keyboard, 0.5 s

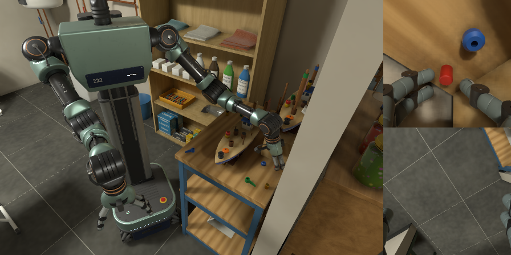R -204 636 364, 0 100 0, 92 0 39, 126, tips 0 -75 146, 12 74 147, -12 74 147. L 384 749 689, 32 95 -2, -3 4 100, 30, tips 0 24 145, 12 -23 147, -12 -24 146. Base. Camera 785, 0 62 79, 100 0 0

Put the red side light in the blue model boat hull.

L> f13 w1 x13 thumb 0 -5 -1 index 0 4 -1 middle 0 3 0
